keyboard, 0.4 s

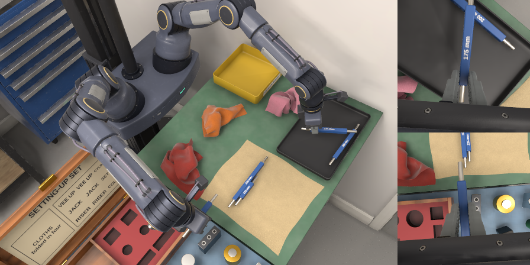R -95 919 347, 23 93 30, 78 0 -62, 13. L 280 1013 667, 21 98 -3, -13 0 -99, 13. Camera 1091, -9 83 55, 99 10 0

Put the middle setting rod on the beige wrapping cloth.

R> x13 L> a18 r4 s14 e14 x13
